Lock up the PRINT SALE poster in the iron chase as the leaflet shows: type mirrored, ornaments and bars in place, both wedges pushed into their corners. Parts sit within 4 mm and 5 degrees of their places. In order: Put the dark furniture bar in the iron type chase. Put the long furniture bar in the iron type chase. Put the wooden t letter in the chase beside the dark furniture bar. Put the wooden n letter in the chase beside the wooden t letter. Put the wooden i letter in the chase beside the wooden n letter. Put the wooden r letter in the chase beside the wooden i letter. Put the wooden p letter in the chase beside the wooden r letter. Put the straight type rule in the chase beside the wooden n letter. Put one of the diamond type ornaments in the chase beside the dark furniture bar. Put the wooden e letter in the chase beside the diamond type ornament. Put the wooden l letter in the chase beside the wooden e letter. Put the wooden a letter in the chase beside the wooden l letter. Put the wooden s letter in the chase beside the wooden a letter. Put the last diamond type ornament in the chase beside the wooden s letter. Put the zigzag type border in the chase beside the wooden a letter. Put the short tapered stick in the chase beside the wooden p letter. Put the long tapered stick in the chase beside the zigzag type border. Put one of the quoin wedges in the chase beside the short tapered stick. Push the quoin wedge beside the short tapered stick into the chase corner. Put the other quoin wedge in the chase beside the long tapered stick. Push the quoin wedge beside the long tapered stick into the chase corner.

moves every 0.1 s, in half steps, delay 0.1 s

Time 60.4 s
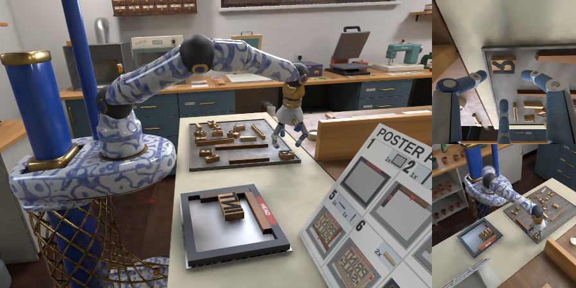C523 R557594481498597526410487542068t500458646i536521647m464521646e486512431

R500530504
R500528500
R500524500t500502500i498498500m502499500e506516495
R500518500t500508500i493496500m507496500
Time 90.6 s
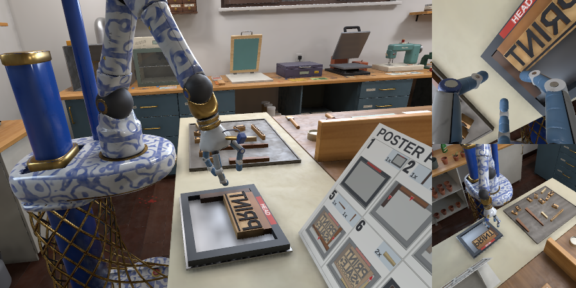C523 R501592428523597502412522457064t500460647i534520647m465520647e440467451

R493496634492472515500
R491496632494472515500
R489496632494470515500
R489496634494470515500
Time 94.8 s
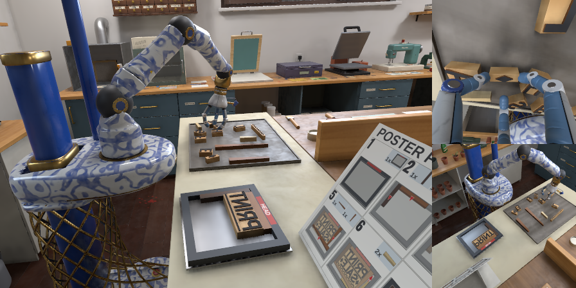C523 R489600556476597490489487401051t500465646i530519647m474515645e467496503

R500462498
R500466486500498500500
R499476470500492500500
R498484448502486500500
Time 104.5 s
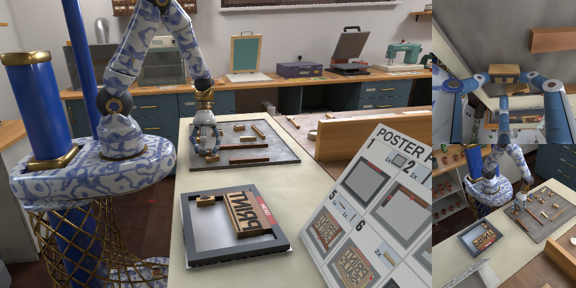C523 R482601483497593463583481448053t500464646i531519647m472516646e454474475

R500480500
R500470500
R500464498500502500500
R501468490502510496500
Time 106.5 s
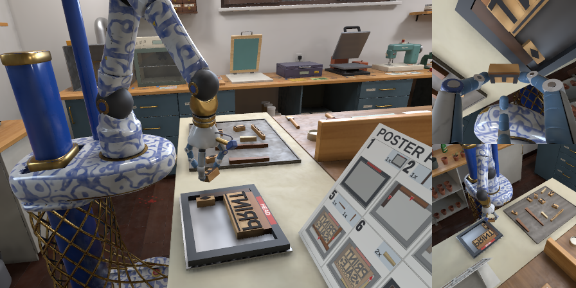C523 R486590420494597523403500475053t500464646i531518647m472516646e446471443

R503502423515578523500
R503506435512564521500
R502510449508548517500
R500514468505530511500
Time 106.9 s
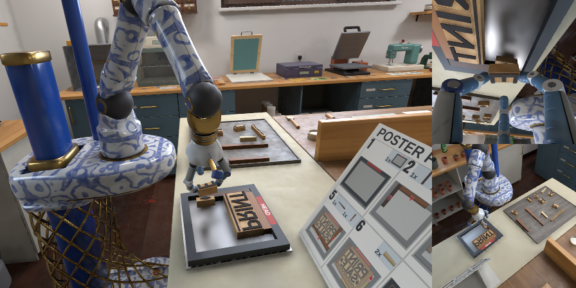C523 R487591407493593535404484523053t500464646i531518647m472516646e455478433

R500516484503516506500
R499510494500508502500
R500504498
hold
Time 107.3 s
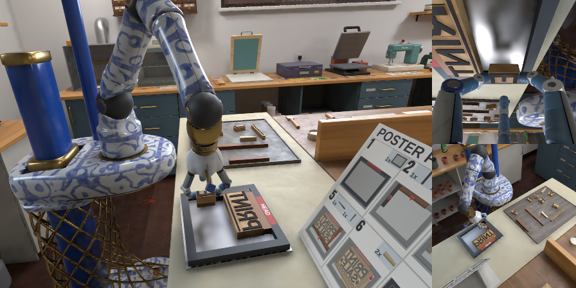C523 R487593404494593537407481531053t500464646i531518647m472516646e457480431

hold
R502504504500498500500
R503512506
R502520504500498500500
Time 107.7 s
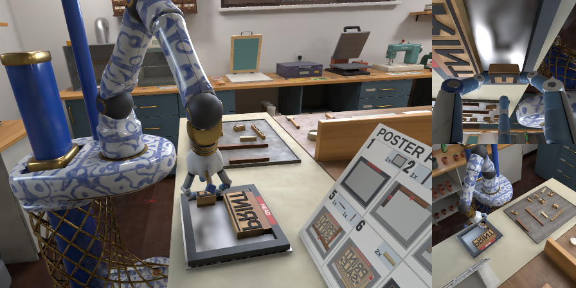C523 R487594405493593537406481530053t500464646i531518647m472516646e458481431

R500524500
R500526500
R500526500
R500520502
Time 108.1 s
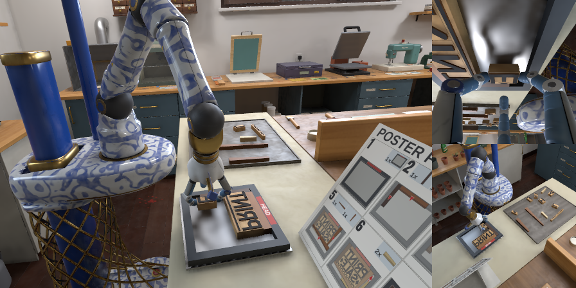C523 R488600405493593537406481529053t500464646i531518647m472516646e460484429

R498512504i499497500
Rt500501500i500499500
Rt500499500i501500500
R500500502t500498500i501501500m499501500
Rt500498500i502501500m498501500
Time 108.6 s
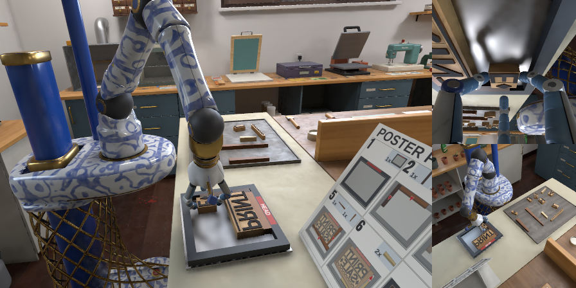C523 R487601405493593537406481529055t500463647i532519647m472516646e461484429

Rt500497500i502501500m497502500
Rt500498500i502501500m497502500
Rm496502500
Rm496502501
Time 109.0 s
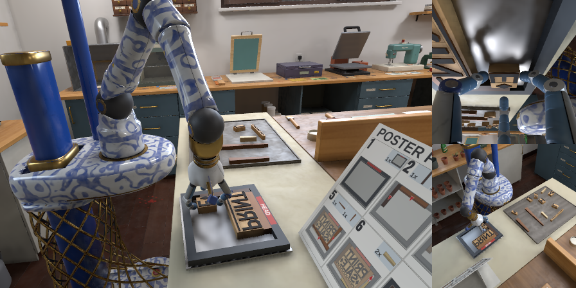C523 R487601406493593537406482529060t500460647i534520647m469518646e461484429

hold
hold
R500492500
R500484500
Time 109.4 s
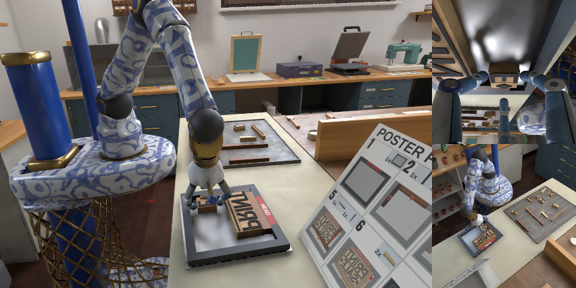C523 R487601406493593537406482529063t500460647i535520647m466520647e460484429

R500476500
R500472502500498500500t500497500i502501500m497502500
R504474514498492496500
R507478529497482492500
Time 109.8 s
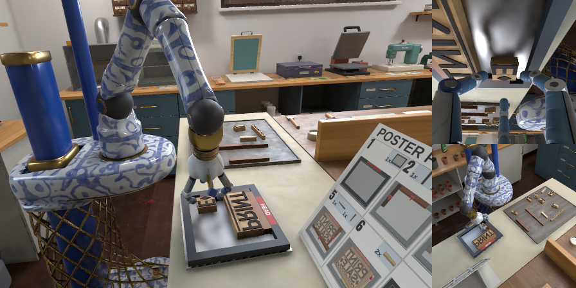C523 R488596407493593536405483527067t500458647i536521647m464521647e458481432

R512482555496466486500
R519484578494452481500
R524488602491436477500e463466548
R530490619491424473500
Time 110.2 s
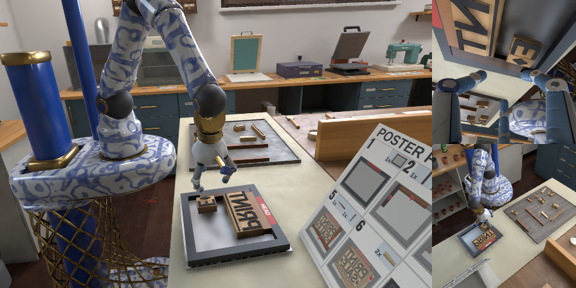C523 R491593423495596529400497494068t500458647i536521647m463521647e452474441

R530492627489418473500
R531494629487418475500
R531496629488416479500
R531496629488416481500
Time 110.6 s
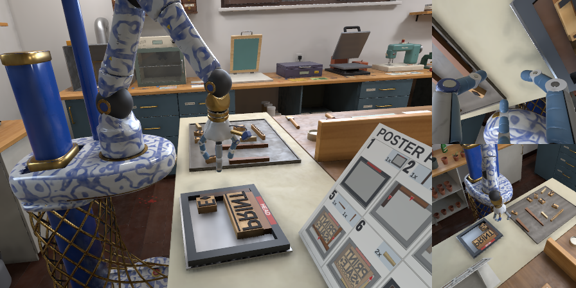C523 R498592450498598517423509437068t500457647i536521647m463521647e446470452

R533494629488416483500
R531494631486416485500
R531496629487416487500
R531496629485416490500
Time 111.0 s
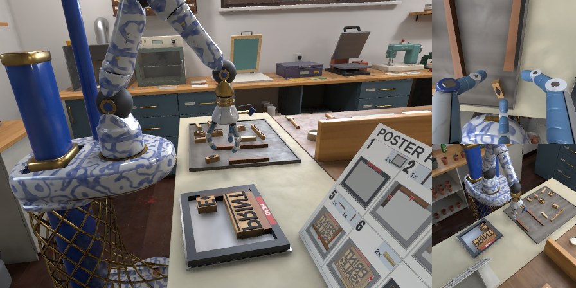C523 R504591477501600506477506403068t500457647i536521647m463521647e448470462

R531496629483416492500
R531496631483416496500e540524548
R533496629484416498500
R533496629482416500500
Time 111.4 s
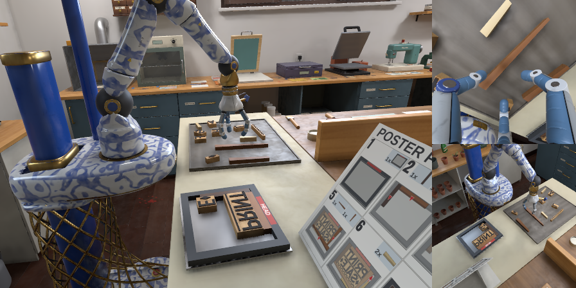C523 R511590505504600494539493408068t500457647i536521647m463521647e456475474

R531498629480416502500
R529498630480416504500
R528498624481420506500
R527500614481426508500
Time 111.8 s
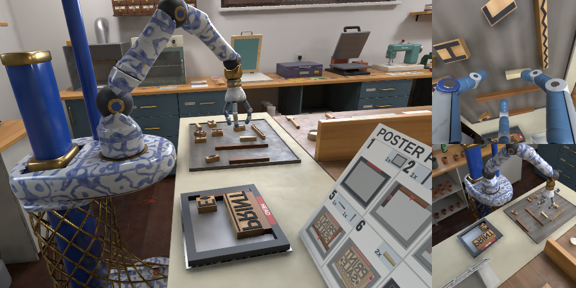C523 R517589532507598483585485450068t500457647i536521647m463521647e467487489

R523506594485438508500
R518510570489454505500
R511512545492470503500
R507514525496484500500
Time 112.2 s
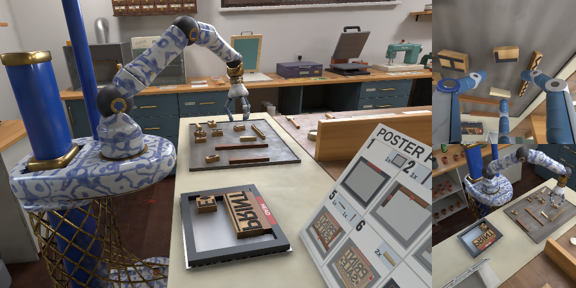C523 R521591548509597476598487485068t500457647i536521647m463521647e472500501

R503510510500494500500
hold
hold
hold
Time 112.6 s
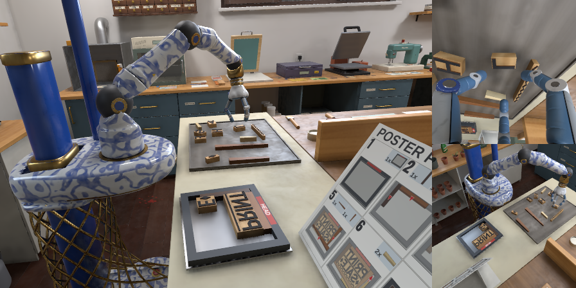C523 R521592549510597476598487488068t500457647i536521647m463521647e472501502

R498508502
R496516504
R496526504500498500500
R498530500
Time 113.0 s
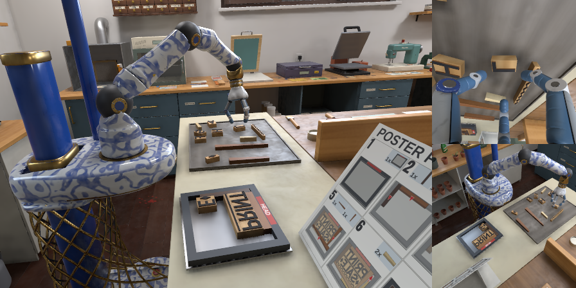C523 R521595550510597476599487489068t500457647i536521647m463521647e473502503

R500530498e510514501
R500524500t500503500i497498500m503498500e510514501
R500518500t500508500i492496500m507496500
R500512500t500512500i489494500m511494500
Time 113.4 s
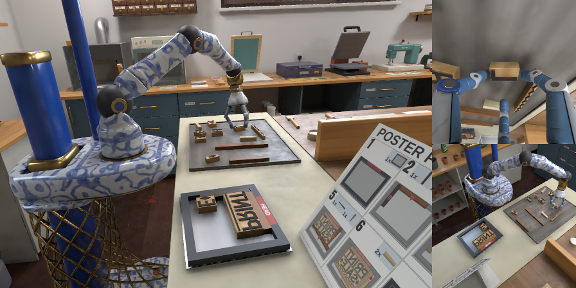C523 R521601550510597476599487489063t500460647i534519647m466520647e474505503

Rt500512500i490494500m511494500
Rt500501499i497497499m502498499
Rt500500499i498495498m499500499
R500502500m498501499
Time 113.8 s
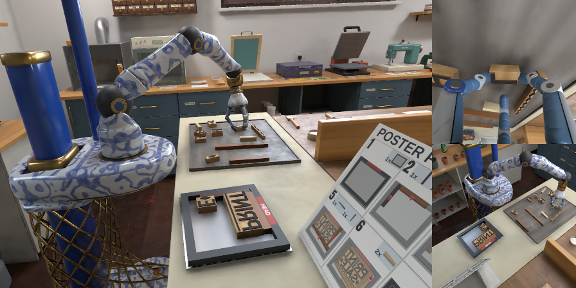C523 R521602550510597476599487489052t500464647i530519647m473516646e474505503

Rt500502499
hold
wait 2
R500490500
R500478500
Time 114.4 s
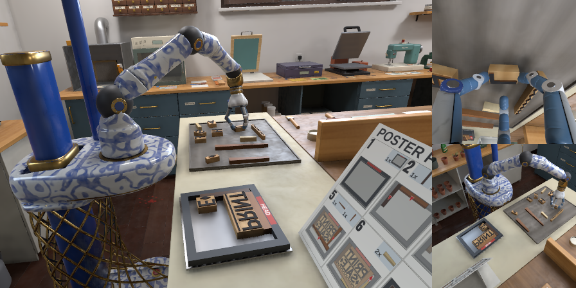C523 R521602550510597476599487489053t500463646i530518647m472516646e474505503

R500468500
R500462496
R496466484
R494476468500502500500
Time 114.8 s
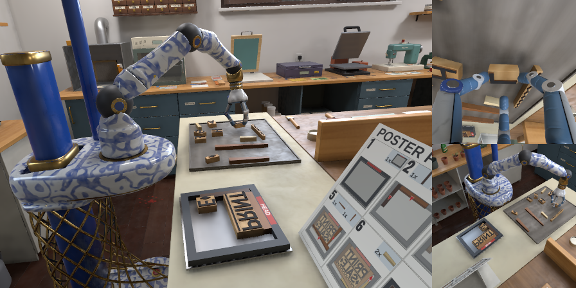C523 R521595549510597477599487489053t500463646i530518647m472516646e472501501

R490484447
R485486423498504500500
R478488398
R476492380500504502500
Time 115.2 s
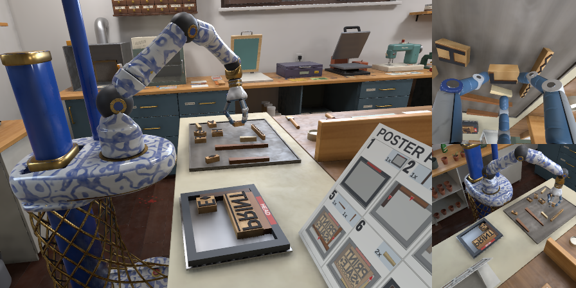C523 R518591536510597476598486487053t500463646i530518647m472516646e469490491

R475496370500506502500e471442425
R475496368500506502500i499496499e470450429
R473498370498506502500e465454436
R473498370498506502500
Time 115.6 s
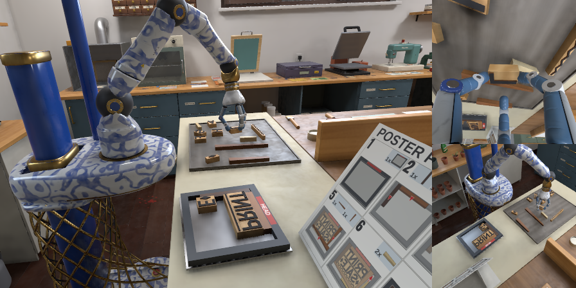C523 R513591509509597477598487484053t500463646i531518646m472516646e461478476

R475498370498506502500
R475498370498506500500
R473496370500506500500
R473496370500506502500
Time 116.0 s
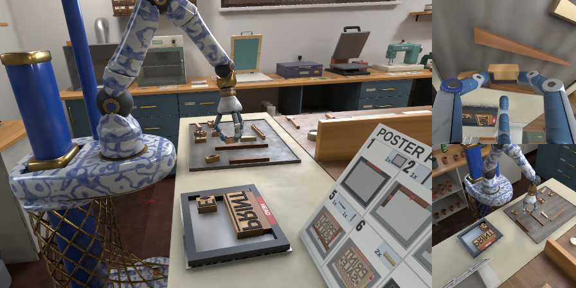C523 R508591481508597476597486480054t500463646i531517646m472516646e451471466

R475498370498506502500
R475498370
R473498370498504500500
R473498370498506500500
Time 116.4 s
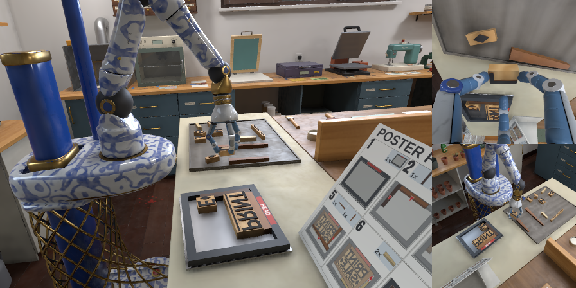C523 R502590453507597476596487477054t500463646i531517646m472516646e444468458

R475498370498506500500
R475498370498506500500
R473496370498506500500
R473496370498504500500
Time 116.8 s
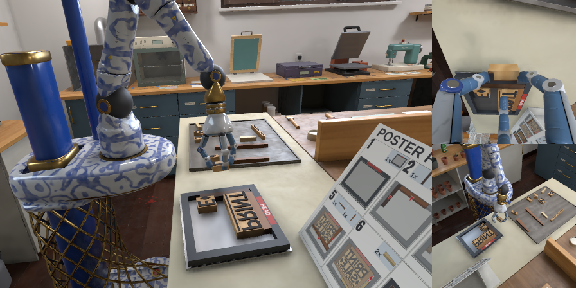C523 R497590425506597476595487472054t500463646i531517646m472516646e441468451

R476498376498504500500
R479502384498504500500
R483504403498504500500
R488508425498504500500e506512461
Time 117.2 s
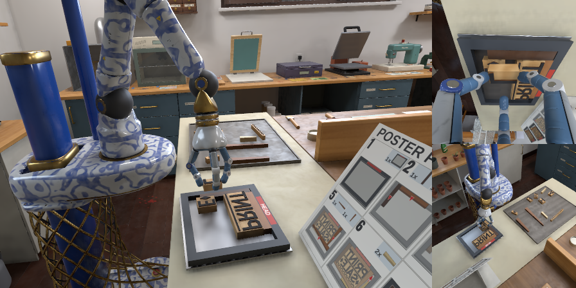C523 R492590400505597476594487470054t500463646i531517646m472516646e441469442

R493512455i497498499
R495514474
R499510490
hold
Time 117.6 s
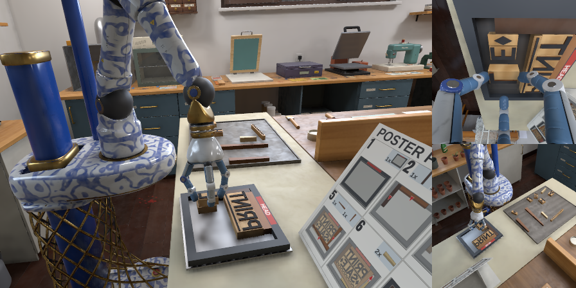C523 R490593391505597475594487469053t500463646i531518646m472516646e443471437

hold
hold
R500506498
R500514496
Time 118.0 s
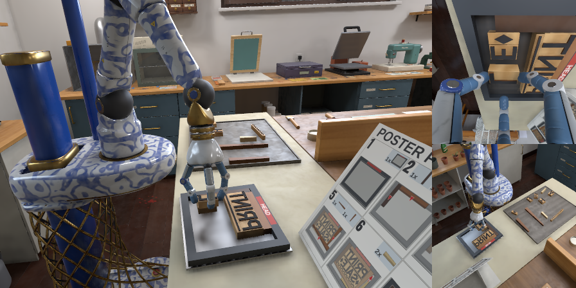C523 R490593390505597475594487469053t500463646i530518646m472516646e443471437

R500520498
R500526500
R500530500
R500528500
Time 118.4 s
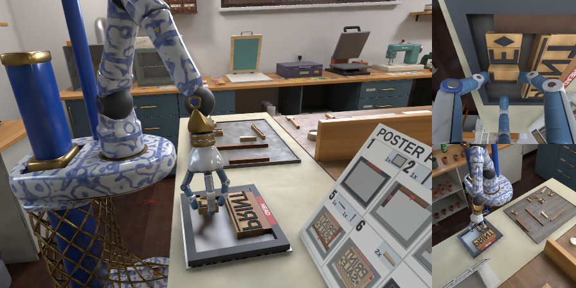C523 R490599390505597475594487469053t500463646i530518646m472516646e447474435

R498520504
R499512506i499497500
Rt500501500i500499500
Rt500499500i501500500
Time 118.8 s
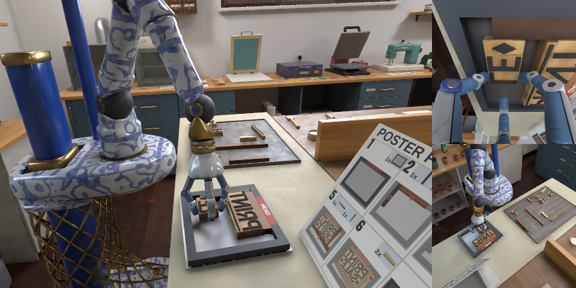C523 R490602391505597475594487469054t500463646i531518646m472516646e449475434

Rt500498500i501501500m499501500
Rt500498500i502501500m498501500
Rt500498500i502501500m497502500
Ri502501500m496502500
Rm496502500
hold
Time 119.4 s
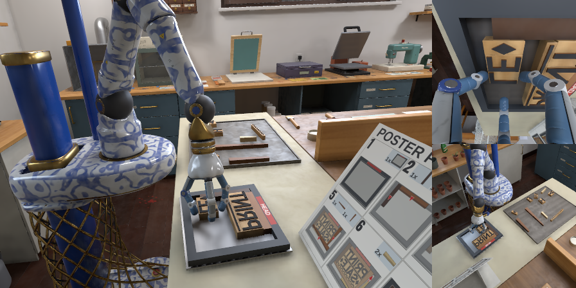C523 R490602391505597475594487469061t500460646i533520646m468518646e449475434

Ri501500500m498501501
Rm498501501
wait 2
R500492500
R500484500
R500476500
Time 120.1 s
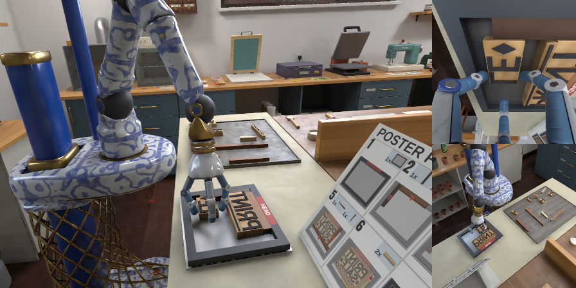C523 R490601391505597475594487468063t500460646i534520646m465520647e448474435

R500472502t500497500i503502500m498501500
R500476514502504500500
R499480530502508500500
R498482553502512500500m499501500
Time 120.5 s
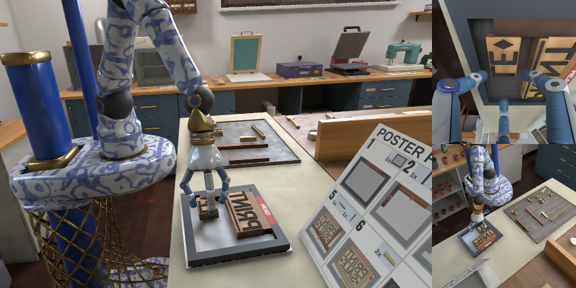C523 R490596393505597475593487467067t500458646i536521646m464521647e444471438

R496486575502516500500
R497490599504522500500
R497492617506528499500
R496494625506530499500
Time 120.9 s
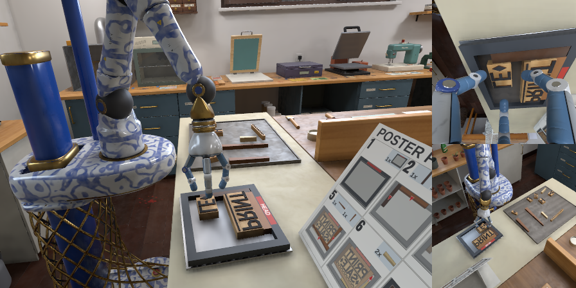C523 R489593411502597476588487454069t500457646i537521646m464521647e441468448

R496496627506530499500
R498498627504530502500
R498498627504530502500
R496498627506530499500
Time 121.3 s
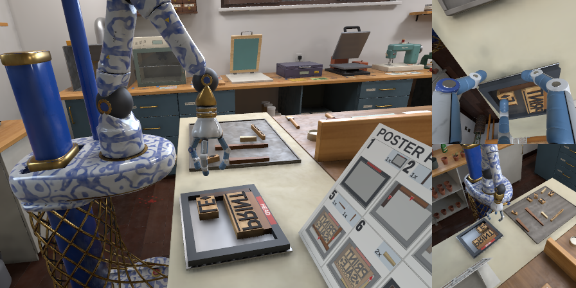C523 R488592438497598478575488435069t500457646i537521646m464521647e440467457

R494498627506530499500
R494498627504530502500
R496498627504530502500
R496496627504530502500e523508524
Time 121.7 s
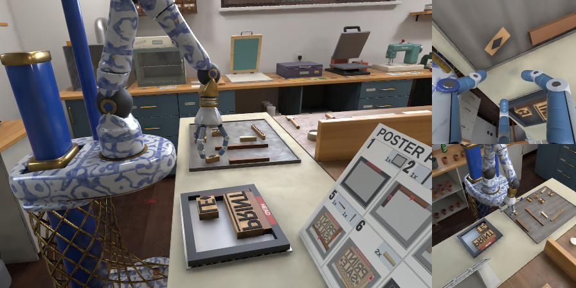C523 R487591465493598481559489420069t500457646i537521646m464521647e441467464

R494496627504530502500
R496498627504532502500
R496498629502532502500
R496498629502530502500
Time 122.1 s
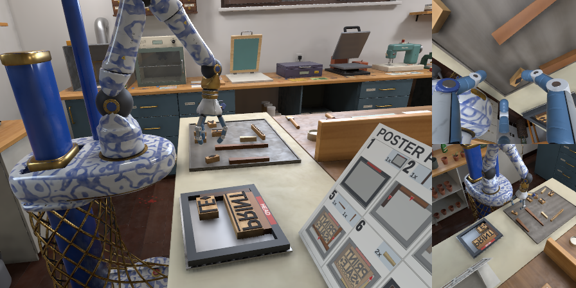C523 R485591491489598484540490409069t500457646i537521646m464521647e447470471

R496498629502530502500
R496498627502530502500
R496498627502530502500
R496498627502530502500
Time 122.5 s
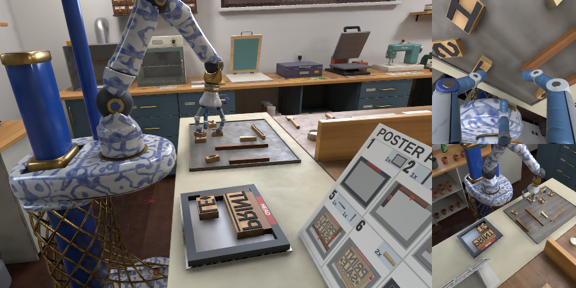C523 R484590519484598487519490402069t500457646i537521646m464521647e454476483

R496498629500530504500
R498498629500530504500e529546561
R498498627500530502500e525550562
R496500621500530502500
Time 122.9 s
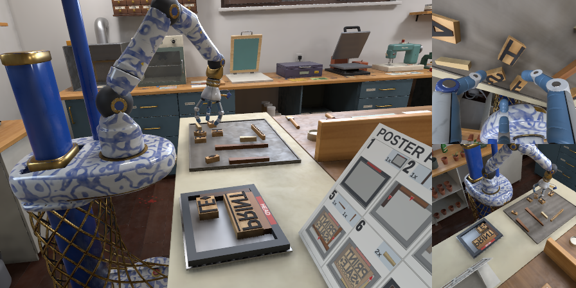C523 R483589546479597489497489401069t500457646i537521646m464521647e460485496

R497502613500528502500
R499506595500522502500
R498508573500518502500
R499512546502512500500
